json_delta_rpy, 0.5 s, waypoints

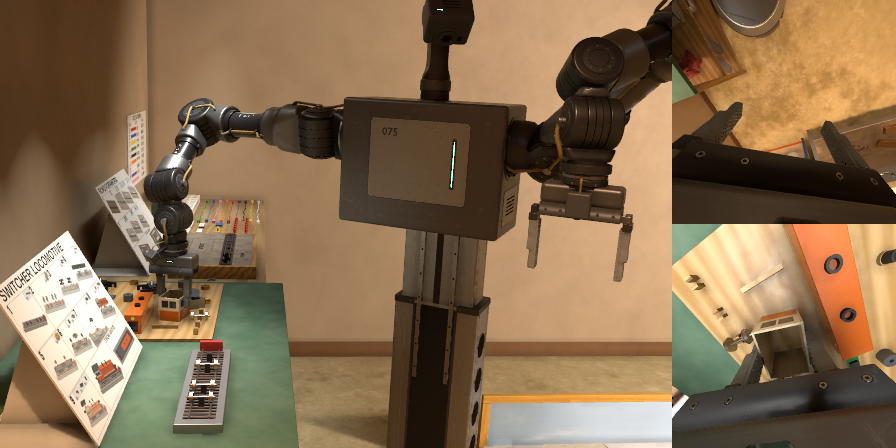R 199 -583 50, 0 0 -100, 30 -95 0, 53. L 440 366 349, 0 0 -100, 0 100 0, 110. Base. Camera 1477 489 605, -88 -44 -21, -45 89 4

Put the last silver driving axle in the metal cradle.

{"right": {"position": {"x": 9.1, "y": 2.9, "z": 12.0}, "rotation": {"roll": 0.3, "pitch": 0.3, "yaw": 0.4}, "grip": 0.38}, "left": {"position": {"x": -0.1, "y": 0.3, "z": -0.1}}}
